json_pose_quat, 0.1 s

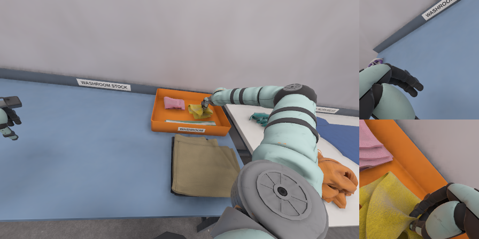R 499 -665 861, 10 -8 -99, 78 -62 12, 1, tips 11 39 102, 19 51 104, 3 55 104. L 630 89 993, 0 0 -100, -100 2 0, 53, tips 13 -7 104, 18 -72 106, 3 -72 105. Base. Head -43 31. Camera 175 -63 1296, 49 -58 -65, -66 -73 15
{"right": {"position": [0.499, -0.665, 0.861], "rotation": [0.057, 0.899, 0.433, 0.026], "gripper": 0.001, "thumb": [0.011, 0.039, 0.102], "index": [0.019, 0.051, 0.104], "middle": [0.003, 0.055, 0.104]}, "left": {"position": [0.630, 0.089, 0.993], "rotation": [0.000, 0.699, -0.715, -0.001], "gripper": 0.053, "thumb": [0.013, -0.007, 0.104], "index": [0.018, -0.072, 0.106], "middle": [0.003, -0.072, 0.105]}, "base": [0.000, 0.000, 0.000], "head": [-0.750, 0.548]}

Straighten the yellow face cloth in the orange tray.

{"right": {"position": [0.496, -0.664, 0.856], "rotation": [0.044, 0.898, 0.437, 0.021], "gripper": 0.000, "thumb": [0.018, 0.069, 0.082], "index": [0.017, 0.030, 0.094], "middle": [0.004, 0.043, 0.099]}, "left": {"index": [0.018, -0.073, 0.105], "middle": [0.003, -0.073, 0.105]}}
